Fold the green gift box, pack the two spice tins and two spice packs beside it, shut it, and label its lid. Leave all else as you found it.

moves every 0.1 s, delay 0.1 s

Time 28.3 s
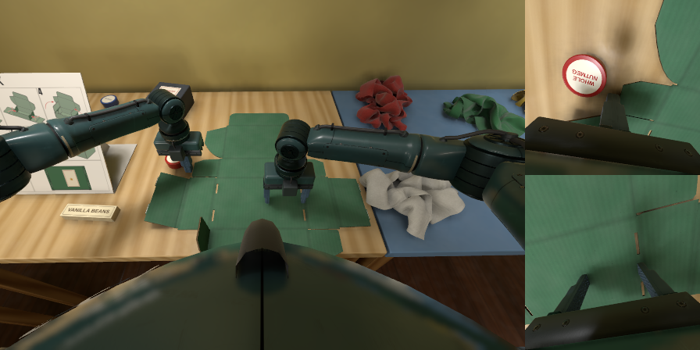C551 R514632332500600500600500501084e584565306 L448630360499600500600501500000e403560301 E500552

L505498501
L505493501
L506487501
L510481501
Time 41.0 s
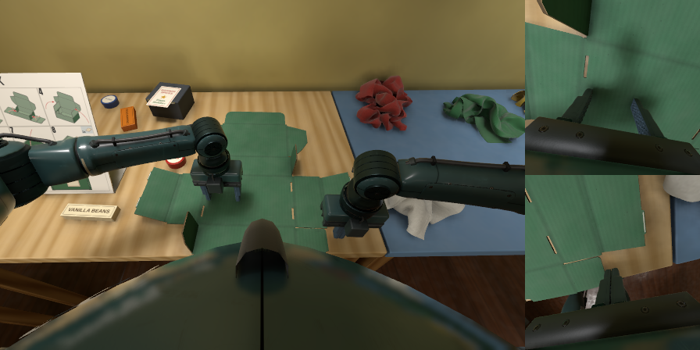C551 R542625305500600500600500496000e615560285 L475630336501600501600499496068e407564302 E500552

hold
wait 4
R501500502
hold
hold
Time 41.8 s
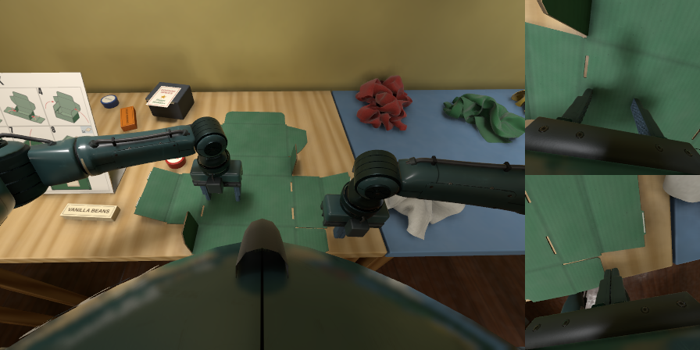C551 R543625305500600500600500496000e615560285 L475630336501600502600499496068e407564302 E500552

hold
R499516501
R497528501
R493521501
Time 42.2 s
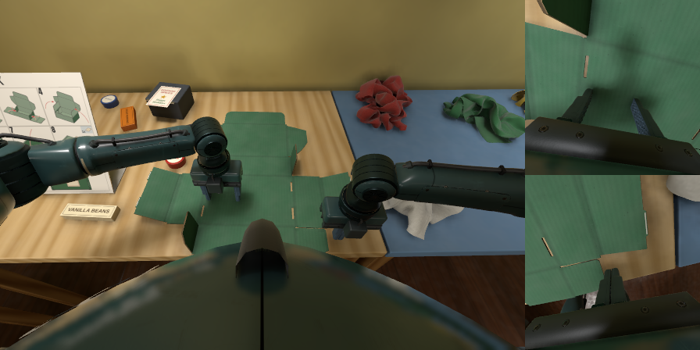C551 R542629305500600499600500496000e615561285 L475630336501600502600499496068e407564302 E500552

R491507502e492502508
R492501502e495499507
R496499502
R496493502
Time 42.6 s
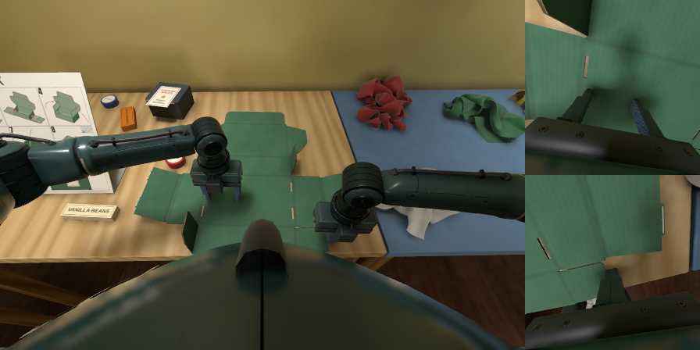C551 R540632306500600500600500496000e612563287 L475630336501600502600499496068e407564302 E500552

R495487502
R492481502
R489477502
R482475502
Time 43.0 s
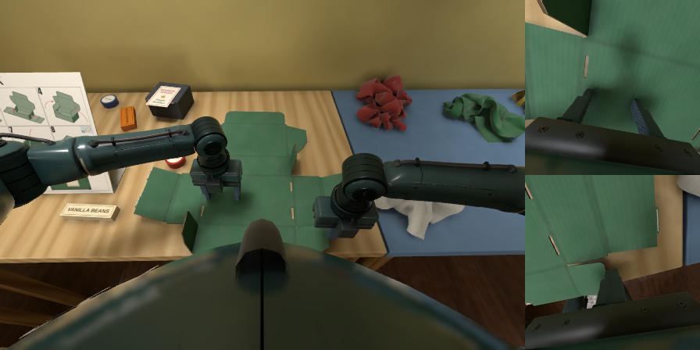C551 R539626306501600499600499496000e611561288 L475630336501600502600499496068e407564302 E500552

R476476502
R470480502500499502500
R467487502500499504500
R467497502501500510500
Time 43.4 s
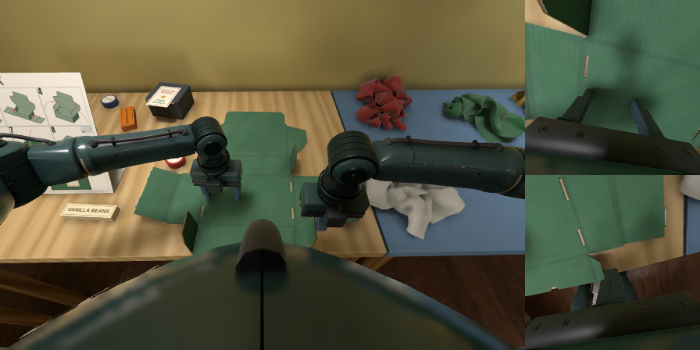C551 R529616306499600499600501497000e605559295 L475630336501600502600499496068e407564302 E500552

R469502503501500515500
R471509503501500518500
R472516503501500517500
R474523503500500505500
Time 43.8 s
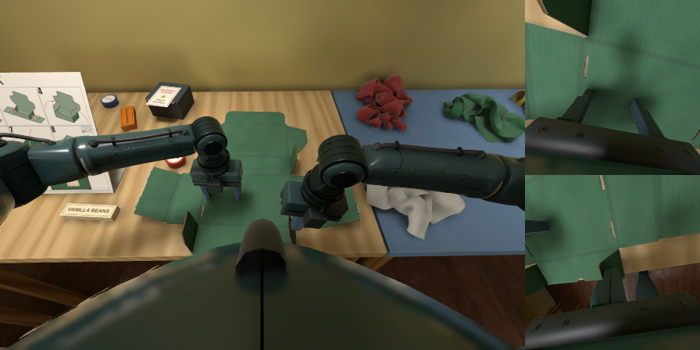C551 R516618306478597501597522497000e602564295 L475630336501600502600499496068e407564302 E500552

R475527502499500491500e462512520
R481526502499500484500
R489520502500500484500
R496512501500500490500
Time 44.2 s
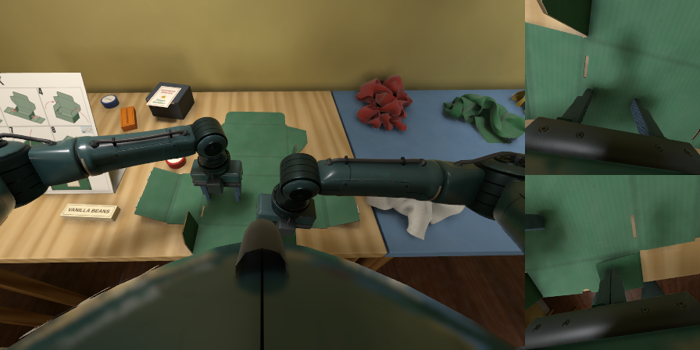C551 R506629307490600500599510497000e590570301 L475630336501600501600499496068e408564302 E500552

R501503501 L500512497
R511491500 L501505497
R524478499499500499500 L503498497
R538472493500500498500 L513494498
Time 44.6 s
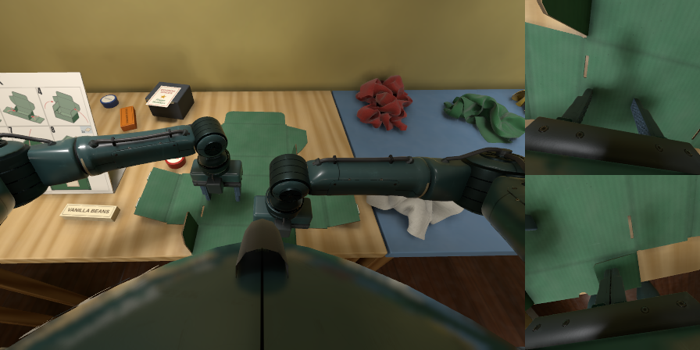C552 R509627306496600500600504497000e586570302 L475630335501600501600499496067e408564302 E500552

R544475483500500497500 L524493500
R531490466 L528498501
R511507456e508507491 L525503501e522501508
R495520471e493512498 L514506500
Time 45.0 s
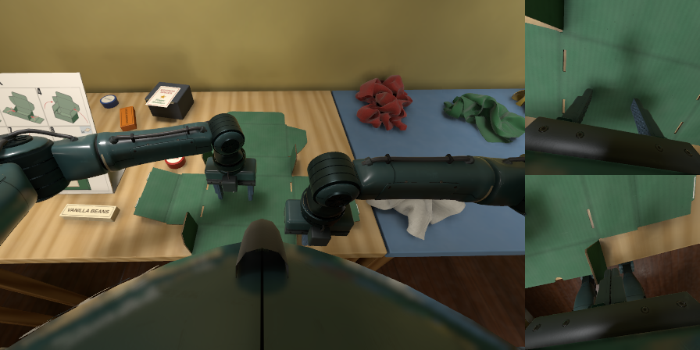C552 R523619296499600500600501497000e599564297 L485628335501600500600499496068e414564305 E500552

R488525494 L504509500
R491518502 L500514499
R496507502 L499518498
L499520498
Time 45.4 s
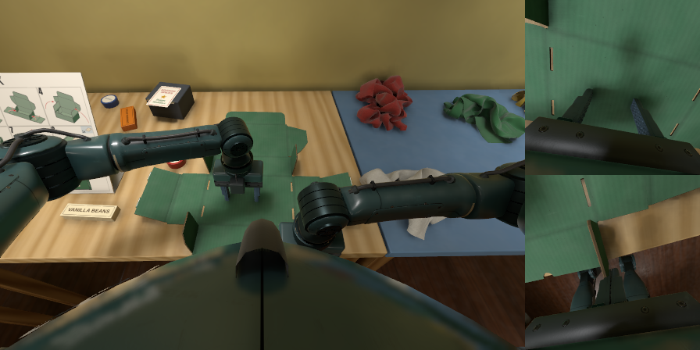C551 R520627292499600500600501497000e596569297 L488630335501600501600499496067e418565306 E500552

hold
R501501502
hold
hold
hold
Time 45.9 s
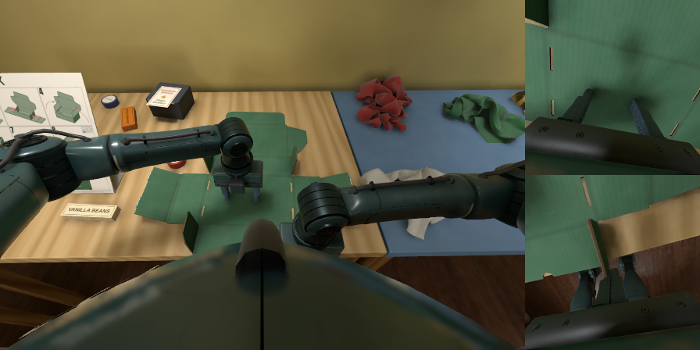C551 R520627292499600500600501497000e596570297 L488630335501600501600499496067e418565307 E500552

R500497505
R500493507
R500491508
R499490509499500500500
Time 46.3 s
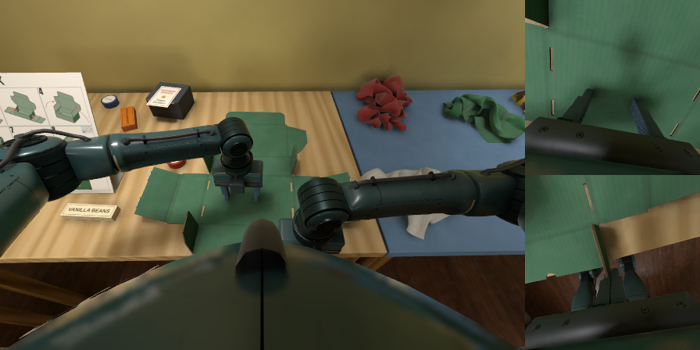C551 R520625293499600500600501497000e596569298 L488630335501600501600499496067e418565307 E500552

R500487513498500500500
R500484517497500500500
R501484522497501500500
R501485526497501500500
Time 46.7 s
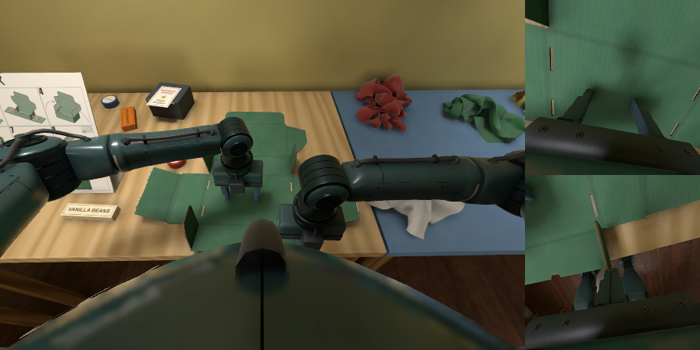C551 R520619297499600495600501497000e596566300 L488630336501600501600499497067e418565307 E500552

R501488530497500500500
R501491532497500500500
R502496533496501500500
R502501532497501500500
